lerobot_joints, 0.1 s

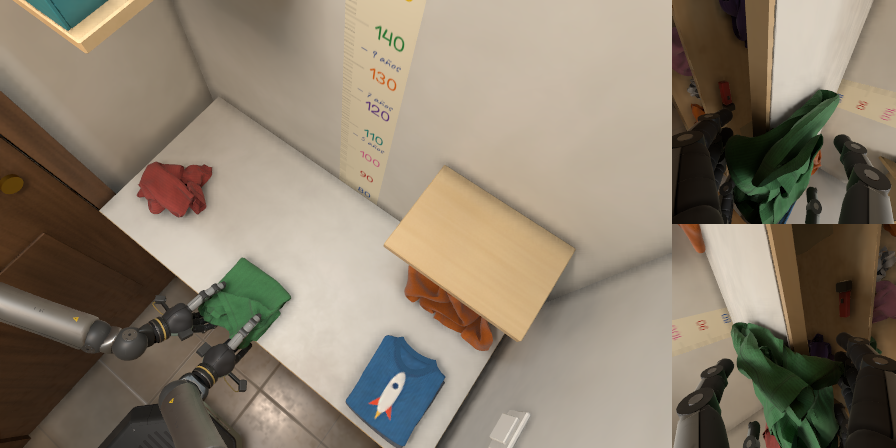R joints 84 2 -139 93 -34 -67 -1, 604 -18 8, 85 5 -52, -52 12 -84, 117, tips 0 -69 145, 23 67 147, 0 66 147, -23 65 147. L joints 59 39 -114 100 27 -48 -93, 608 101 10, 83 -22 -52, 54 4 84, 117, tips 0 68 146, 23 -65 147, 0 -67 147, -23 -66 147. Torso joints 746. Base. Camera 636 -278 1176, 28 21 -94, 62 -78 1
{"right_j1.pos": 83.8, "right_j2.pos": 2.0, "right_j3.pos": -138.6, "right_j4.pos": 92.9, "right_j5.pos": -33.6, "right_j6.pos": -67.0, "right_j7.pos": -0.5, "right_grip.pos": 93, "right_thumb_x.pos": 0.0, "right_thumb_y.pos": -68.7, "right_thumb_z.pos": 145.4, "right_index_x.pos": 23.0, "right_index_y.pos": 66.6, "right_index_z.pos": 147.3, "right_middle_x.pos": 0.0, "right_middle_y.pos": 65.7, "right_middle_z.pos": 147.0, "right_ring_x.pos": -23.0, "right_ring_y.pos": 65.2, "right_ring_z.pos": 147.0, "left_j1.pos": 59.2, "left_j2.pos": 38.9, "left_j3.pos": -114.5, "left_j4.pos": 100.4, "left_j5.pos": 27.4, "left_j6.pos": -47.6, "left_j7.pos": -92.6, "left_grip.pos": 93, "left_thumb_x.pos": 0.0, "left_thumb_y.pos": 68.3, "left_thumb_z.pos": 145.5, "left_index_x.pos": 23.0, "left_index_y.pos": -65.5, "left_index_z.pos": 146.7, "left_middle_x.pos": 0.0, "left_middle_y.pos": -66.6, "left_middle_z.pos": 146.8, "left_ring_x.pos": -23.0, "left_ring_y.pos": -65.7, "left_ring_z.pos": 146.8, "t1.pos": 746.1, "forward.pos": 0.0, "left.pos": 0.0, "turn_left.pos": 0.0}

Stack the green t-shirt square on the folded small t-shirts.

{"right_j1.pos": 83.9, "right_j2.pos": 2.4, "right_j3.pos": -138.0, "right_j4.pos": 93.6, "right_j5.pos": -34.3, "right_j6.pos": -67.5, "right_j7.pos": -0.4, "right_grip.pos": 87, "right_thumb_x.pos": 0.0, "right_thumb_y.pos": -65.0, "right_thumb_z.pos": 144.9, "right_index_x.pos": 23.0, "right_index_y.pos": 63.2, "right_index_z.pos": 146.8, "right_middle_x.pos": 0.0, "right_middle_y.pos": 61.7, "right_middle_z.pos": 146.5, "right_ring_x.pos": -23.0, "right_ring_y.pos": 61.2, "right_ring_z.pos": 146.5, "left_j1.pos": 59.4, "left_j2.pos": 39.2, "left_j3.pos": -114.5, "left_j4.pos": 101.1, "left_j5.pos": 27.5, "left_j6.pos": -48.1, "left_j7.pos": -92.8, "left_grip.pos": 88, "left_thumb_x.pos": 0.0, "left_thumb_y.pos": 65.0, "left_thumb_z.pos": 145.1, "left_index_x.pos": 23.0, "left_index_y.pos": -61.0, "left_index_z.pos": 146.7, "left_middle_x.pos": 0.0, "left_middle_y.pos": -62.1, "left_middle_z.pos": 146.8, "left_ring_x.pos": -23.0, "left_ring_y.pos": -61.2, "left_ring_z.pos": 146.8, "t1.pos": 746.1, "forward.pos": 0.0, "left.pos": 0.0, "turn_left.pos": 0.0}
